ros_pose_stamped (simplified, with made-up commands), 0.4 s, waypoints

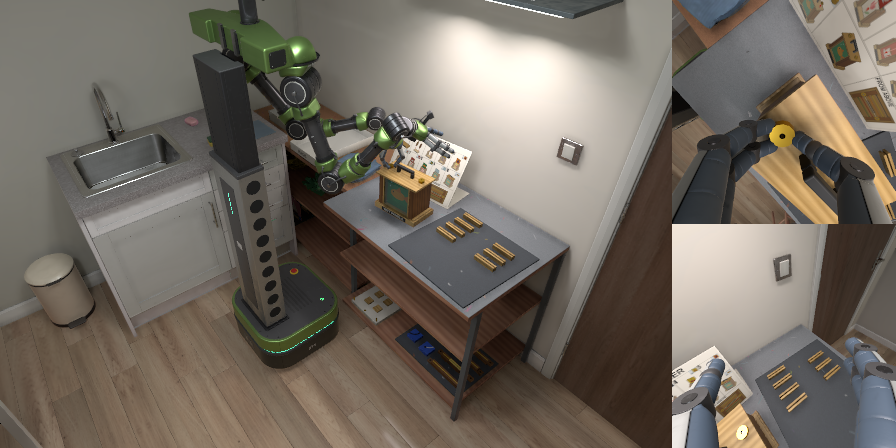R 472 -559 450, 71 -50 -50, -57 -82 0, 126, tips 0 -75 146, 12 74 147, -12 74 147. L 492 -264 209, -1 0 -100, 79 -62 0, 15, tips 0 17 144, 12 -18 146, -12 -13 145. Base. Camera -762 -1573 1331, 45 63 -63, 79 -61 -4
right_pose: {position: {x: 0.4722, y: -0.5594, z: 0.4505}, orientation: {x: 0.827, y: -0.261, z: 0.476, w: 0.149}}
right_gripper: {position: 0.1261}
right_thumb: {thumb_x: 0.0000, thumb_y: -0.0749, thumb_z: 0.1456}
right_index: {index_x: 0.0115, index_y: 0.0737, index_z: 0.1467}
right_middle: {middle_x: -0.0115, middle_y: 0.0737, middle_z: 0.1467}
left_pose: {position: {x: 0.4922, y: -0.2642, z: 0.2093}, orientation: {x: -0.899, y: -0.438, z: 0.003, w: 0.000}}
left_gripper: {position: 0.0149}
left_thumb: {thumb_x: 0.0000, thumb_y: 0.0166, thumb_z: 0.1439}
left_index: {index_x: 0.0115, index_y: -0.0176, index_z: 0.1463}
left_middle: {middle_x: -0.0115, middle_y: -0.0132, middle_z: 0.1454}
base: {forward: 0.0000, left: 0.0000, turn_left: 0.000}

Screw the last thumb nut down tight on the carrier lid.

right_pose: {position: {x: 0.4722, y: -0.5590, z: 0.4506}, orientation: {x: 0.826, y: -0.261, z: 0.476, w: 0.150}}
right_index: {index_x: 0.0115, index_y: 0.0736, index_z: 0.1467}
right_middle: {middle_x: -0.0115, middle_y: 0.0736, middle_z: 0.1467}
left_pose: {position: {x: 0.4932, y: -0.2613, z: 0.2102}, orientation: {x: -0.722, y: -0.692, z: 0.002, w: 0.005}}
left_gripper: {position: 0.0223}
left_thumb: {thumb_x: 0.0000, thumb_y: 0.0208, thumb_z: 0.1437}
left_index: {index_x: 0.0115, index_y: -0.0218, index_z: 0.1459}
left_middle: {middle_x: -0.0115, middle_y: -0.0175, middle_z: 0.1453}
base: {forward: 0.0000, left: -0.0002, turn_left: 0.000}
